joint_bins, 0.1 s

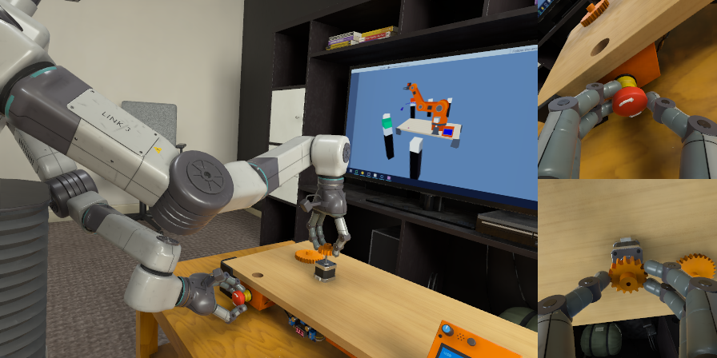R joints 78 22 -39 71 42 -98 -64, 819 -283 163, 8 1 -100, 0 100 1, 36, tips 0 -27 145, 12 26 146, -12 26 146. L joints 52 -18 -73 60 128 78 -37, 623 -196 37, 92 13 -37, -12 -81 -57, 26, tips 0 27 145, 12 -14 147, -12 -18 147. Torso joints 23. Camera 245 -847 447, 56 81 -16, 83 -56 6

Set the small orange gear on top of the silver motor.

128 128 128 128 128 128 128 42 128 128 128 128 128 128 128 127 127 128 128 128 128 128 128 128 22 128 128 128 128 128 128 128 128 128 128
